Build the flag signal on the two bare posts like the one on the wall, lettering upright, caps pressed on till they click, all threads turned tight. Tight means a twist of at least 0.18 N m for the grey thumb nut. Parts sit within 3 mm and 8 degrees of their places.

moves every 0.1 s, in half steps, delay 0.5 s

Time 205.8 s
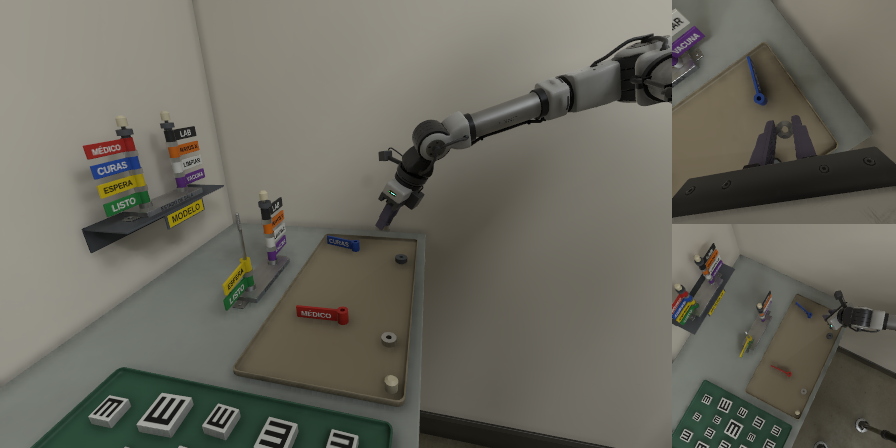C523 R524579432462588528562502579023e631502402

R396446448500518500500
R397446446500520500500
R397446446500520500500
R396448448500518502500
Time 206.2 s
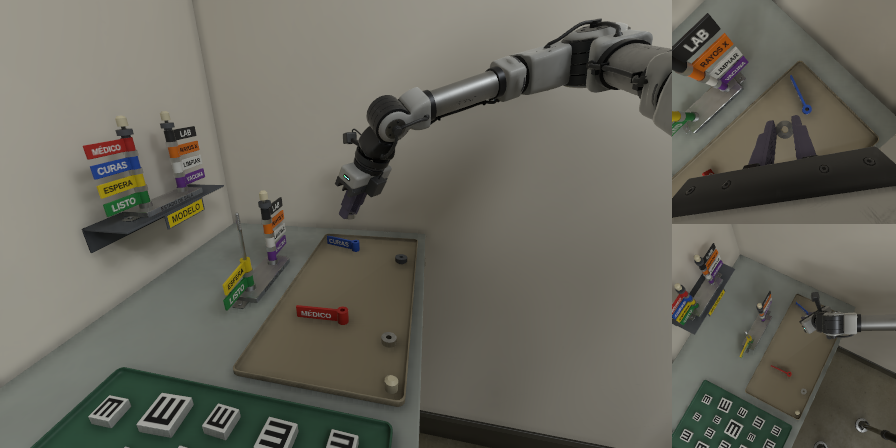C523 R503567420467588533573502569023e609495408

R398450448502518502500
R406468452502518500500
R419490457500516500500
R452514476
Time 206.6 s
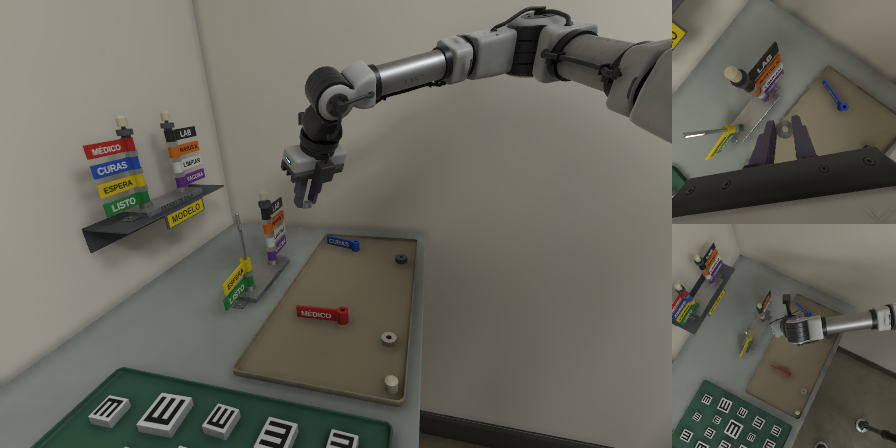C523 R481556409473589537582501558023e583490407

R483530492
R498528500
R500518500500500500500
R500508500
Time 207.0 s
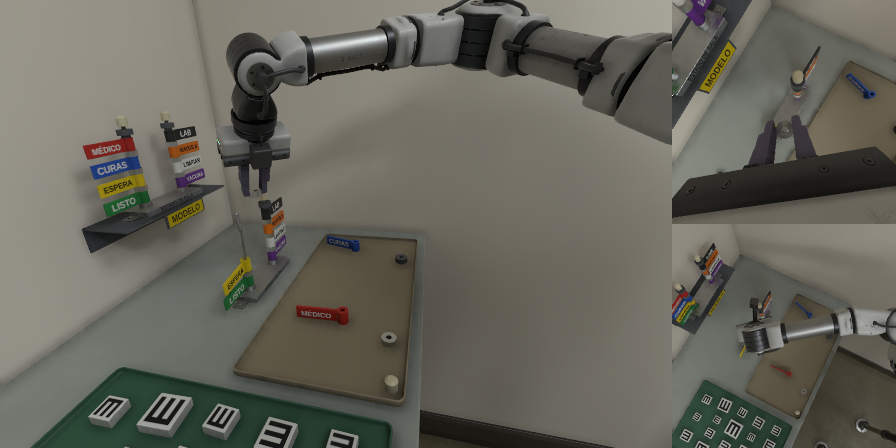C523 R459546398478589540589501546023e558487398

hold
hold
hold
hold
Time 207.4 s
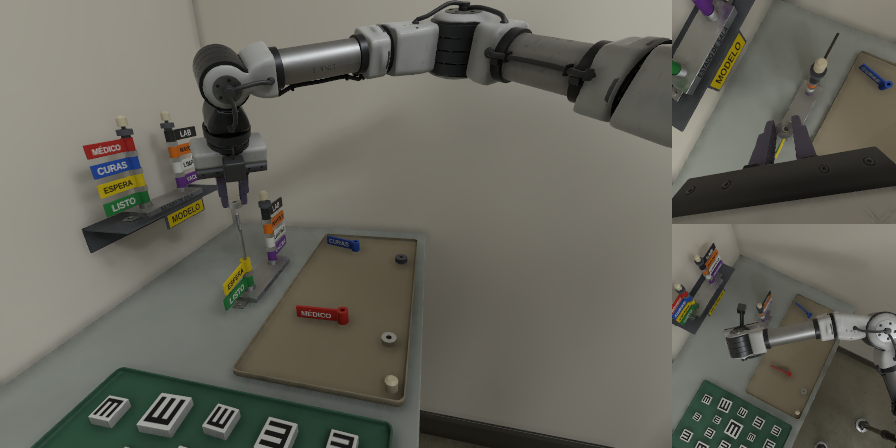C523 R453551395479589541591502542023e550490395

R500502500
R500506500
R500508500
R500510500
R500512500
R500512500
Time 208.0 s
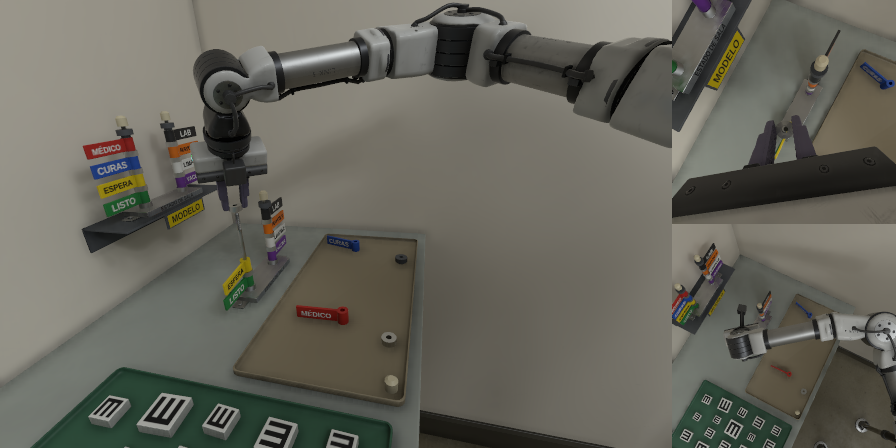C523 R453552395480589541591501542023e550490395

R500510500
R500510500
R500512500
R500512500
